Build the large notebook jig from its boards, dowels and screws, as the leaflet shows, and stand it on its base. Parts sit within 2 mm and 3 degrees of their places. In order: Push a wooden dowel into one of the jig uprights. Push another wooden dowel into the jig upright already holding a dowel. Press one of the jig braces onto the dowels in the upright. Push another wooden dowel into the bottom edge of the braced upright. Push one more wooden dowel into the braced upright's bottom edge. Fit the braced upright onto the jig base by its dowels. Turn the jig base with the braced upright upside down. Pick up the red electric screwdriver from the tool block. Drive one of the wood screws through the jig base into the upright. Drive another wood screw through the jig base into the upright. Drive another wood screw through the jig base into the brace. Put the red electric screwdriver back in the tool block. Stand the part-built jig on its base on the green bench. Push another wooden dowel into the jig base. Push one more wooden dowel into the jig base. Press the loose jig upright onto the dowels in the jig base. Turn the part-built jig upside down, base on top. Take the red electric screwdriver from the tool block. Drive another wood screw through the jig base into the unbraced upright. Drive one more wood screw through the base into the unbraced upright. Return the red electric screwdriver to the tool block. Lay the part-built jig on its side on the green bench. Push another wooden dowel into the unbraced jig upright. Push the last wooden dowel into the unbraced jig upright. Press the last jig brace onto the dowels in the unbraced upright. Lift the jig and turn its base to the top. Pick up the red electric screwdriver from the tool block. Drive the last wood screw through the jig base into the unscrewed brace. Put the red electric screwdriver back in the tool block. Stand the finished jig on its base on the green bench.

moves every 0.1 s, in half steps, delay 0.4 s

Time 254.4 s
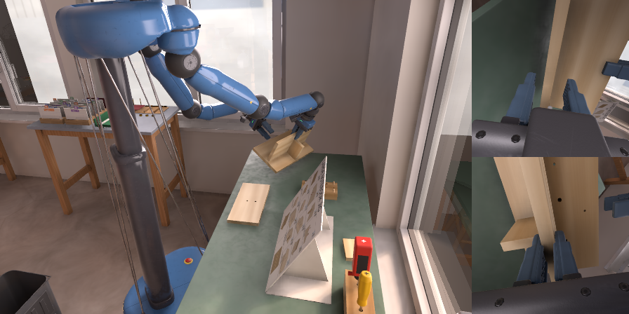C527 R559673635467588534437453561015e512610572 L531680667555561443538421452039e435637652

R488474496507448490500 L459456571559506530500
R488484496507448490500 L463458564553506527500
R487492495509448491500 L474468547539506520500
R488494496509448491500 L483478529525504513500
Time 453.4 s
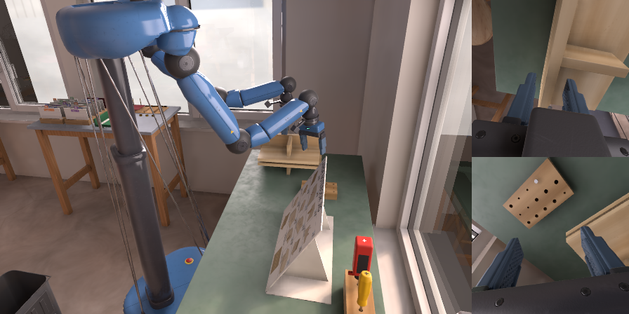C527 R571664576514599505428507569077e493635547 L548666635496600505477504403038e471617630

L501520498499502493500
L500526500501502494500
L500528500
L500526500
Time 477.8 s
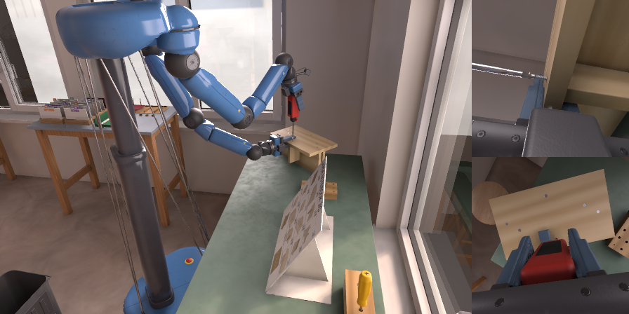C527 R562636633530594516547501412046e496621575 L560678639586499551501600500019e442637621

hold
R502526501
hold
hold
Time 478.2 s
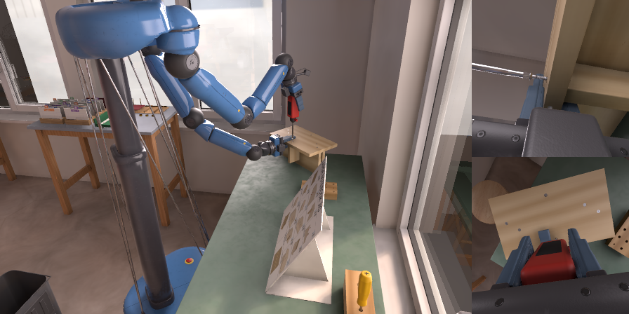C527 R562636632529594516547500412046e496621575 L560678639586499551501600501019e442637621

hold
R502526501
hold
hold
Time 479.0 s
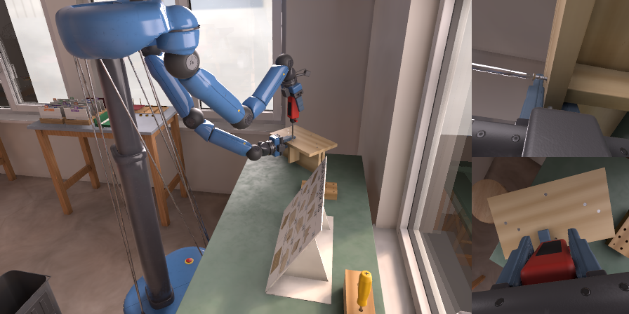C527 R562637632529594516547500412046e496621575 L560678639586499551501600501019e442637621

R502526501
hold
hold
R502526501
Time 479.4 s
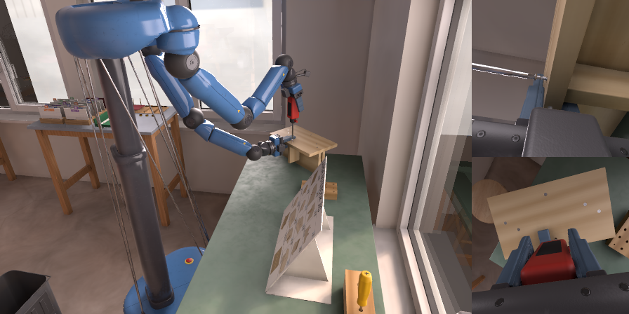C527 R562637632529594516547500412046e496622574 L560678639586499551501600501019e442637621

hold
R500526500
R500526500
R502526501
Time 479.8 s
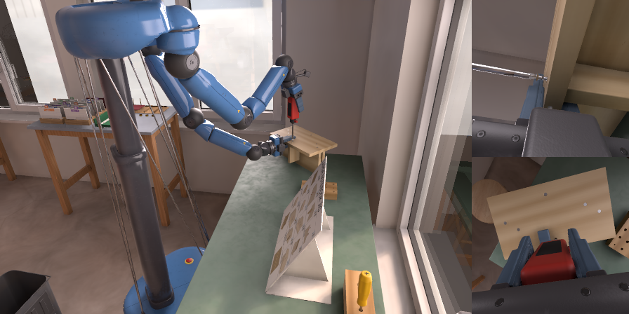C527 R562637632529594516547500412046e496622574 L560678639586499551501600501019e442637621

R502526501
R502528501
hold
hold
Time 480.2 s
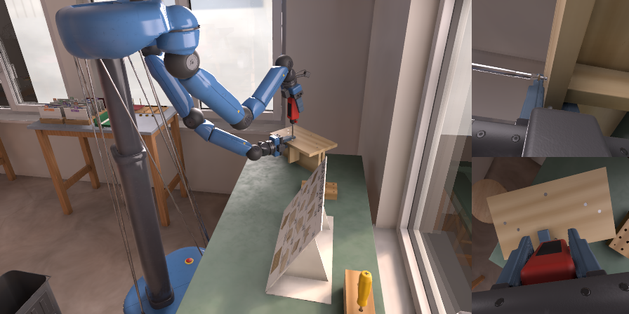C527 R562638632529594516547500412046e496622574 L560678639586499551501600501019e442637621

hold
R500526500
R500528500
hold
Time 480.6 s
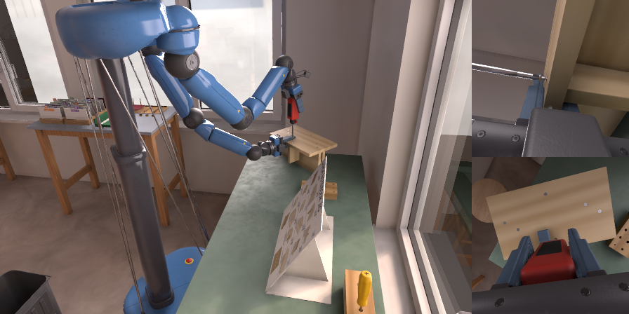C527 R562638633529594516548500412046e496622574 L560678639586499551501600501019e442637621

hold
R502528501
hold
hold
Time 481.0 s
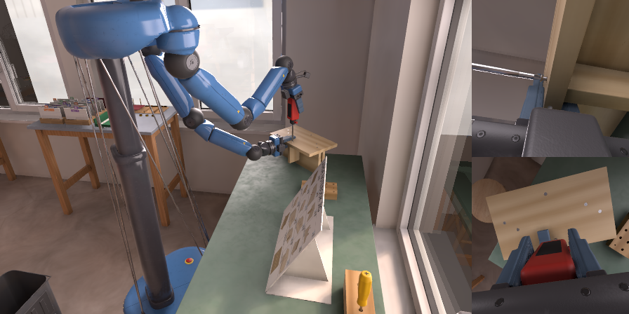C527 R562639632529594516548500412046e496622574 L560678639586499551501600501019e442637621

R502528501
hold
R500528500
hold
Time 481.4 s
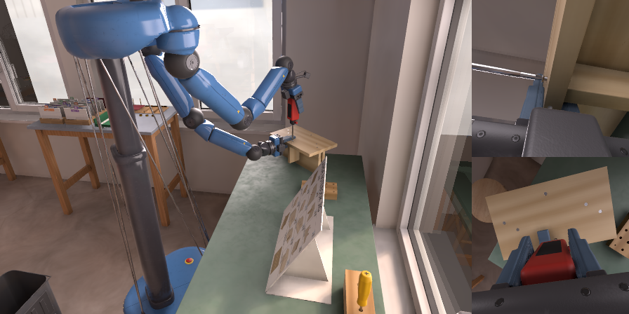C527 R562639633529594516548500412046e496622574 L560678639586499551501600501019e442637621

hold
R502528501
hold
hold
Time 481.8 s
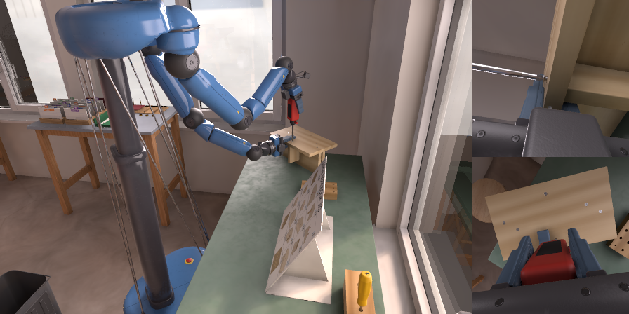C527 R562639633529594516548500412046e495622574 L560678639586499551501600501019e442637621

hold
R500528500
hold
hold
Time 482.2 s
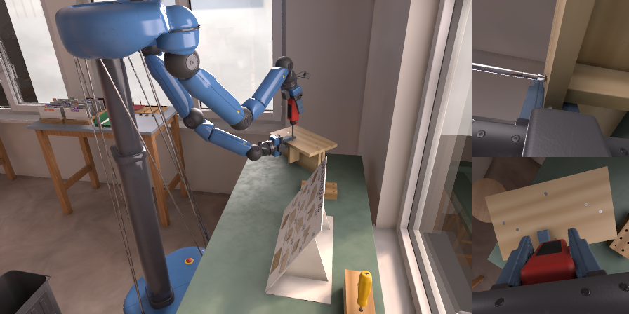C527 R562639633529594516548500412046e496622574 L560678639586499551501600501019e442637621

hold
hold
hold
R501528498
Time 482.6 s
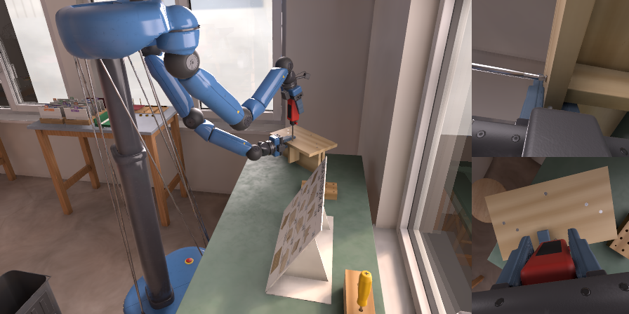C527 R562640633529594516548500412046e495622574 L560678639586499551501600501019e442637621

hold
hold
R502528501
hold
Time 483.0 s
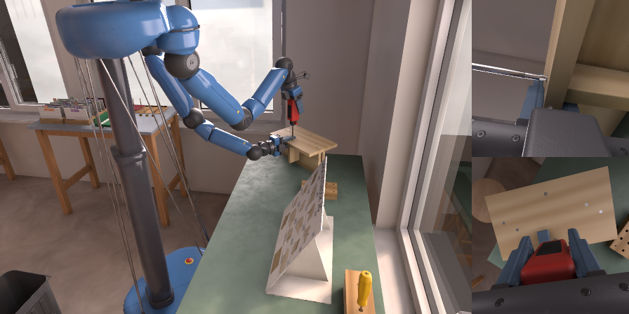C527 R562640633529594516548500412046e495623574 L560678639586499551501600501019e442637621

hold
hold
hold
hold
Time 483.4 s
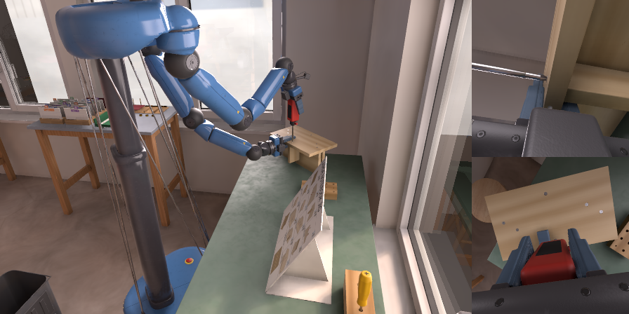C527 R562640633529594516548500412046e495623574 L560678639586499551501600501019e442637621

hold
R501528498
hold
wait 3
R500514500
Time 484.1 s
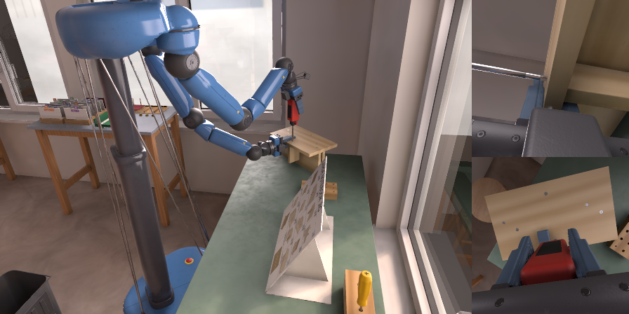C527 R562640633529594516549500413046e495623574 L560678639586499551501600501019e442637621

R501498498
R498488499
R497480496
R503468490500502500500
R512462477500506500500
R525468455499514497500
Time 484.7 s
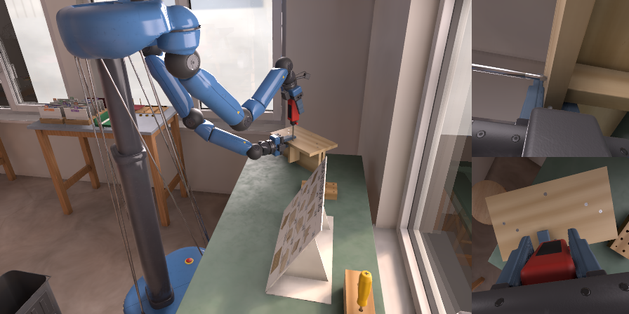C527 R562639633530594516547500411046e495623574 L560678640586501551499600500019e441638622

R538478434499520497500
R548488415499526497500
R553494401499530497500
R553498397499532497500
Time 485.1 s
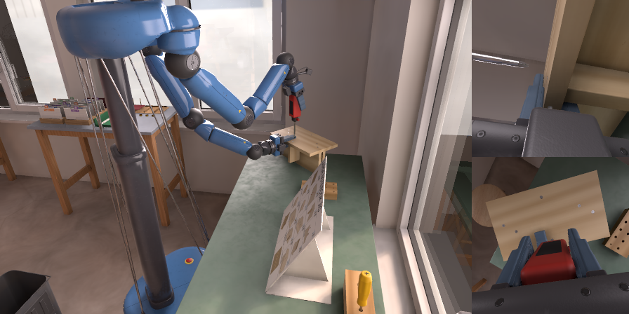C527 R566633627532594514541500409046e498621573 L560678640586501551499600500019e441638621

R548502397498534499500
R544504397500534500500
R541506393500534500500
R538510391500534500500
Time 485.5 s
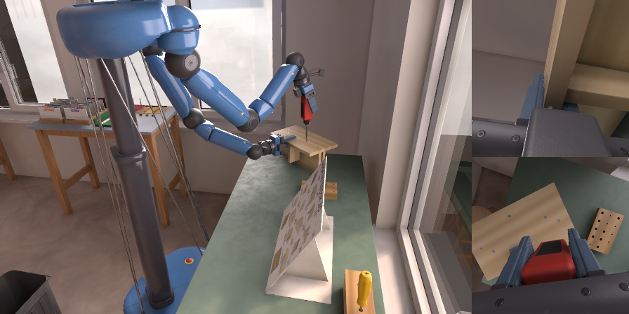C527 R578632607536593507521499402046e502622565 L560678640586501551500600500019e441638621

R535514392501536503500
R529520394501538503500
R526522392501538503500
R521524392500540504500
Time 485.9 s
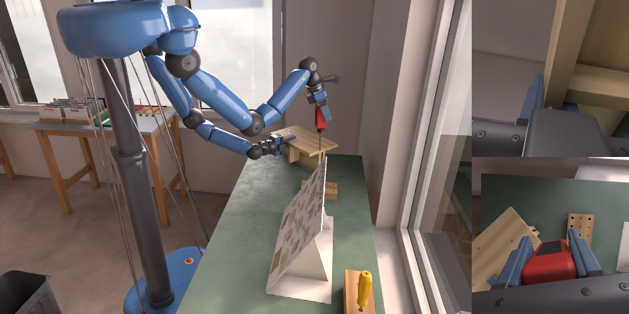C527 R588634583536593497494499400046e506624556 L560678640586500551500600500019e441638621

R517524392502540505500
R515526391503540504500
R513526390501540503500
R509522390499540502500
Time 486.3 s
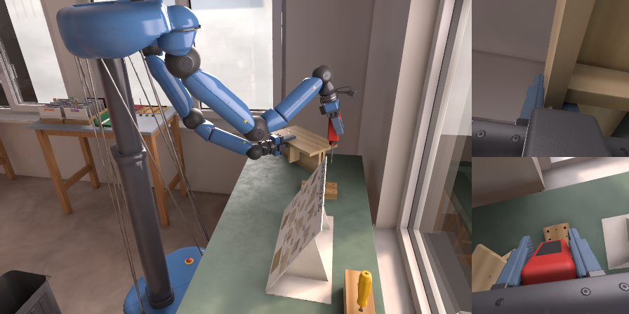C527 R595640559531594488465499406046e509624547 L560678640586500551500600500019e441638621

R505520388500540500500
R504516387500540500500
R501512388500538500500
R496510388499536497500
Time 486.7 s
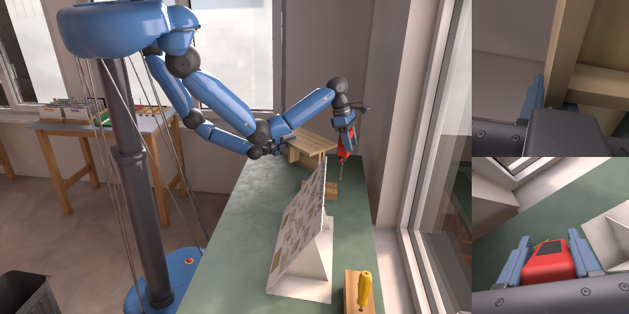C527 R598646535523595480438499422046e512623538 L560678640586500551500600500019e441638621

R494508389500536496500
R490502387500536496500
R488498386499534497500
R483496388499532497500
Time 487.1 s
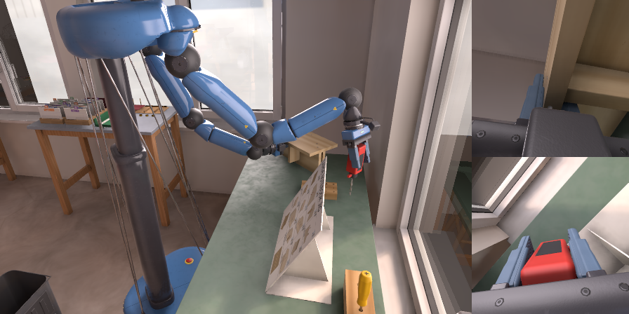C527 R599650510517595474417500444046e514622528 L560678640586500551500600500019e441638621

R478494390499532497500
R475492391499532497500
R470492391499530497500
R465490392498528499500
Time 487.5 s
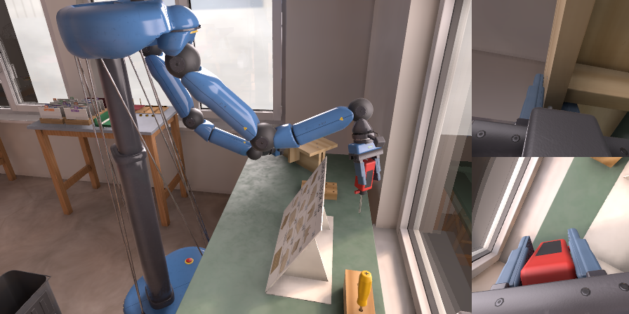C527 R597651484512595470405502467046e515619518 L560678640586500551500600500019e441638621

R462488393498528499500
R457486395500528500500
R452486397499528502500
R448486399498528504500
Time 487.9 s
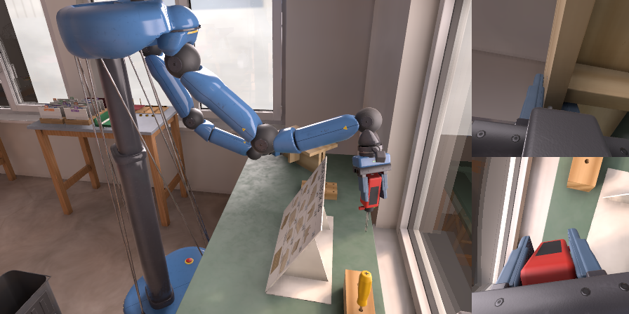C527 R591650459506594467400503491046e515616507 L560678640586500551500600500019e441638621

R445488405498526504500
R451492419498522504500
R460496437499518502500
R474498462499510502500
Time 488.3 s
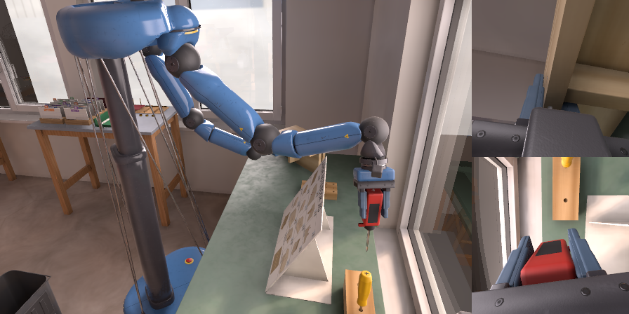C527 R581648436497594466401502513046e515610495 L560678640586500551500600500019e441638621

R485502481499504502500
R494500495
hold
hold
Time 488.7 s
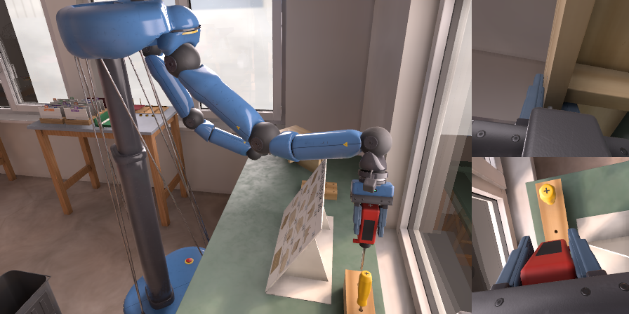C527 R573648422491594466403500526046e514606487 L560678640586500551500600500019e441638621

R498496499501500498500
hold
R498500499
R497504496
R496510494501498498500
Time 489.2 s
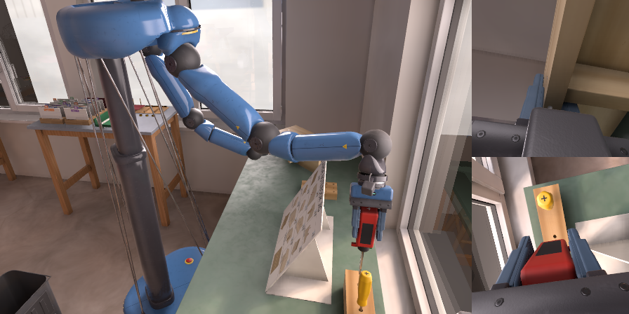C527 R572649421490594466404500526046e513606487 L560678640586500551500600500019e441638621

R496516491
R496520491501498498500
R496520494501498498500
R496522498
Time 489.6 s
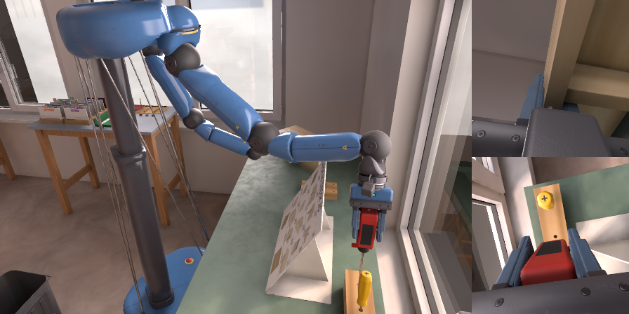C527 R572650420491594466403500526046e513606487 L560678640586501551500600500019e441638621

R499522502
R499524502
R499530502
R497536501
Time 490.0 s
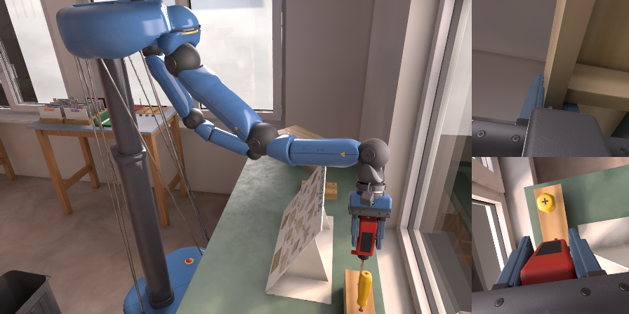C527 R572655418492594467403501525046e512607486 L560678640586500551500600500019e441638621

R498542499
R498540499
R498532499
R498522499
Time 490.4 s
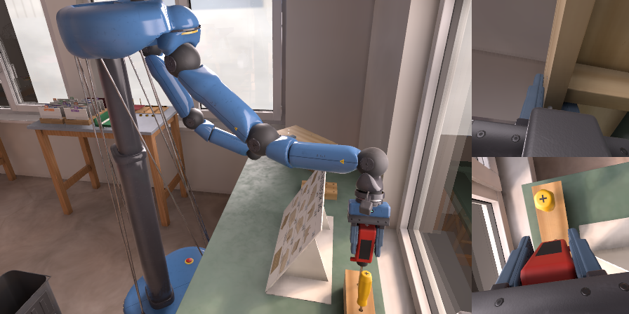C527 R572662419492594467403501525046e512607486 L560678640586500551500600500019e441638621

R500512500
R500504500
hold
hold
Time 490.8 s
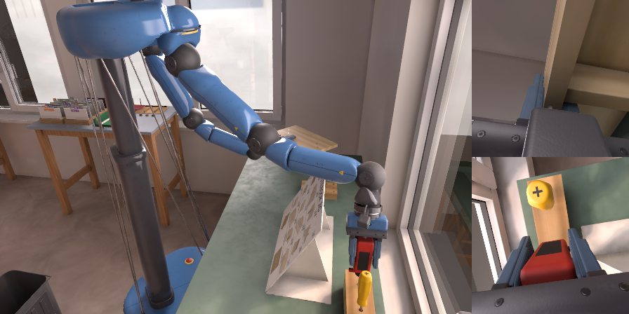C527 R572671419492594467403501525046e512606486 L560678640586500551500600500019e441638621

hold
R498498499500500500526
hold
hold
R497498501
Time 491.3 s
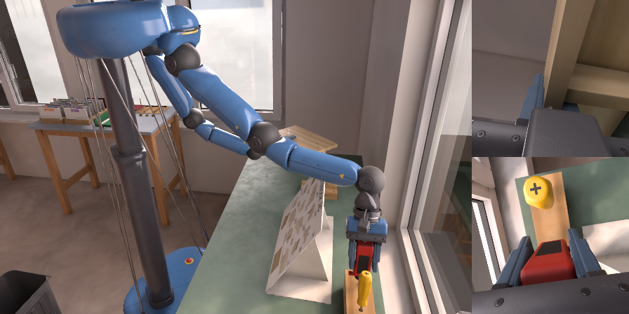C527 R572673419492594467403501525046e513605486 L560678640586500551500600500019e441638621

hold
hold
hold
hold
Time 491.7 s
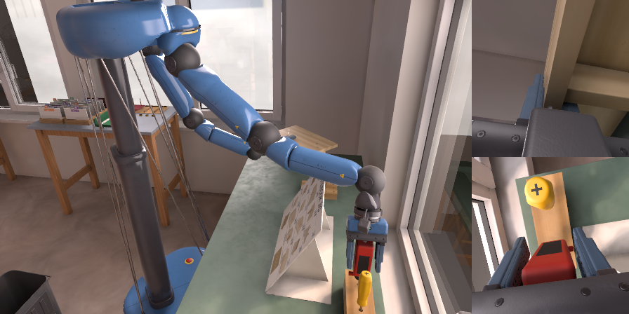C527 R572672419492594467403501525072e513605485 L560678640586500551500600500019e442638621

R498488499 L498492499
R498474499 L497486501
R498454499 L496476503499496502500
R497434501 L492466503496490503500
R496422503 L486456506492478507500
